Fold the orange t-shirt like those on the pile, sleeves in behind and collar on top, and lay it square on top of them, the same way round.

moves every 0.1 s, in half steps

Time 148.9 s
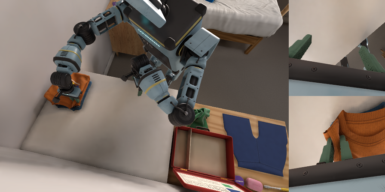C564 R405710342498600491402500521016e422650422 L498691360491600497469500595110e549652302

R500502500500500500492
R500502500500500500492
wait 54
R500498500
R500494500
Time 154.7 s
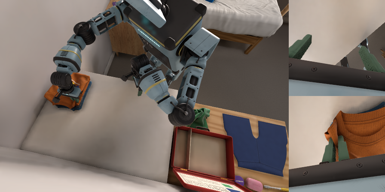C564 R405710342498600491402500521008e422650422 L498691360491600497469500595110e549652302

R500492500
R502492499
R503492501
R506492501
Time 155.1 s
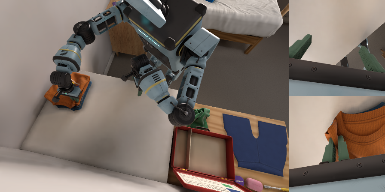C564 R405709342498600491402500521008e422649422 L498691360491600497469500595110e549652302

R506492501
R506494501
R506498501
R506500501
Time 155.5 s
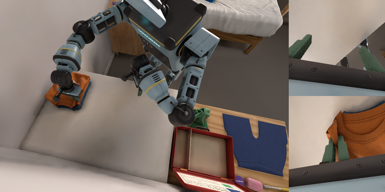C564 R407707342498600491402500521008e422649423 L498691360491600497469500595110e549652302

R504500499
hold
hold
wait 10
R498502501502498499500
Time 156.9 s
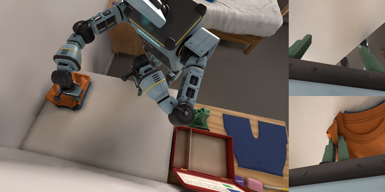C564 R407707342498600491402500521008e422649423 L498691360491600497469500595110e549652302

R497504499
R496506498
R496506498500502500525
R497502499
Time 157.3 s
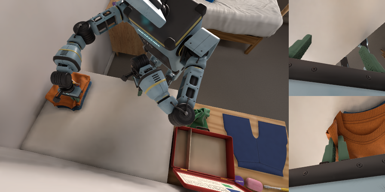C564 R406708342499600492402500520011e422649422 L498691360491600497469500595110e549652302

hold
hold
hold
R500496500
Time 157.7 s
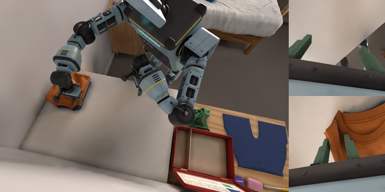C564 R406708342499600492402500521033e422649422 L498691360491600497469500595110e549652302

R502490499500500500505
R503482498
R504476499500498500508
R506468501
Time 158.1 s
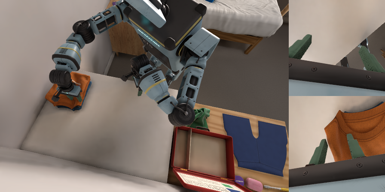C564 R407704341499600492402500520046e422648422 L498691360491600497469500595110e549652302

R508462504500500500506
R507460507e491474508
R508462512502500499506
R512466521
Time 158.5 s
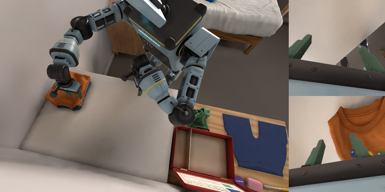C564 R409695343499600492402500520058e420643424 L498691360491600497469500595110e549652302

R517470527503500501508
R520470535504500499500
R526470541503500498508
R530472547
